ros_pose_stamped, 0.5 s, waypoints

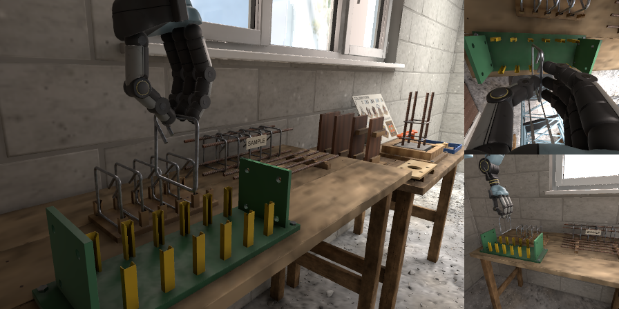R 498 2 260, -3 -20 -98, -15 -97 20, 1, tips 0 -14 176, 30 10 179, 0 11 178, -30 11 179. Camera 132 344 318, 58 -78 -25, -80 -60 2
pose: {position: {x: 0.4980, y: 0.0023, z: 0.2604}, orientation: {x: 0.992, y: -0.076, z: -0.008, w: 0.101}}
gripper: {position: 0.0014}
thumb: {thumb_x: 0.0000, thumb_y: -0.0142, thumb_z: 0.1759}
index: {index_x: 0.0303, index_y: 0.0100, index_z: 0.1786}
middle: {middle_x: 0.0000, middle_y: 0.0105, middle_z: 0.1780}
ring: {ring_x: -0.0303, ring_y: 0.0105, ring_z: 0.1786}

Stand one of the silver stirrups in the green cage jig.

pose: {position: {x: 0.5077, y: 0.0616, z: 0.2060}, orientation: {x: 0.992, y: -0.072, z: -0.003, w: 0.100}}
gripper: {position: 0.0000}
thumb: {thumb_x: 0.0000, thumb_y: -0.0048, thumb_z: 0.1718}
index: {index_x: 0.0303, index_y: 0.0047, index_z: 0.1758}
middle: {middle_x: 0.0000, middle_y: 0.0056, middle_z: 0.1762}
ring: {ring_x: -0.0303, ring_y: 0.0044, ring_z: 0.1764}
